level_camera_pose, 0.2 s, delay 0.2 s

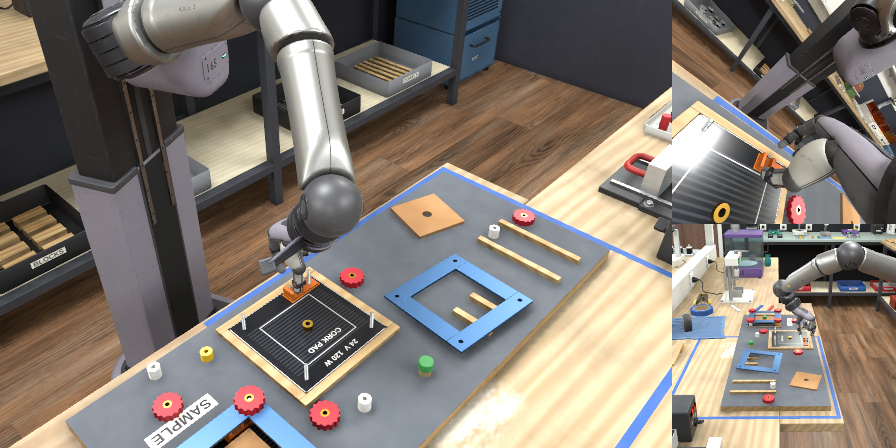R -66 597 652, 0 100 0, -52 0 86, 21, tips 13 15 104, 13 61 106, 5 37 55, -8 35 50. Camera 660, 0 61 79, 100 0 0
R483649413500600500448500586021t500500500i500500500m500500500r500500500

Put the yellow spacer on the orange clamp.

R476647405501600500516500599023t500499500i500503500m500500506r500499505
